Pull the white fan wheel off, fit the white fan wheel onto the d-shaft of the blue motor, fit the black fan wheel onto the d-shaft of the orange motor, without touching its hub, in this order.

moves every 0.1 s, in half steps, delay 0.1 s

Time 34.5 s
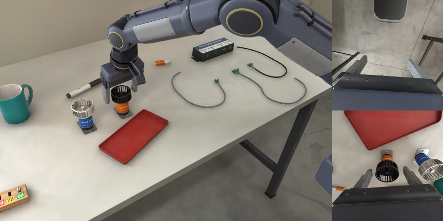C540 R467630424484597521420500439084e536540372 L571569262500600500567500426110e649505264

R506438498e514476492
R514414496e524460490
R528402490e536444488
R548406482e548432484
R552424480
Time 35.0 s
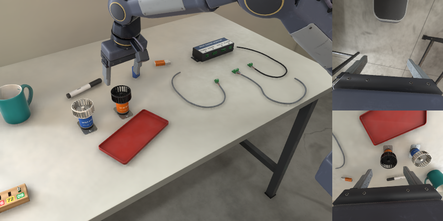C540 R471610422484596521421500439084e541531370 L571569262500600500567500426110e649505264

R544442484
R528466490
R514486494
R506496500
hold
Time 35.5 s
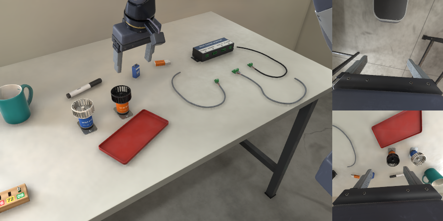C540 R479600419484596521421500439084e551519367 L571569262500600500567500426110e649505264

hold
hold
hold
hold
hold
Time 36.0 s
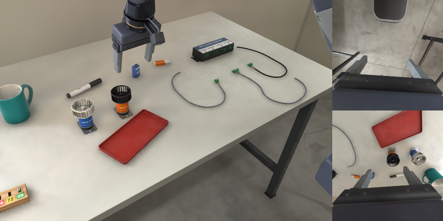C540 R478600419484596521420500439084e551519367 L571569262500600500567500426110e649505264

hold
hold
hold
hold
hold
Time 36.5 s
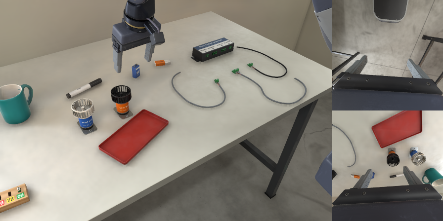C540 R478600419484596521420500439084e551519367 L571569262500600500567500426110e649505264

done
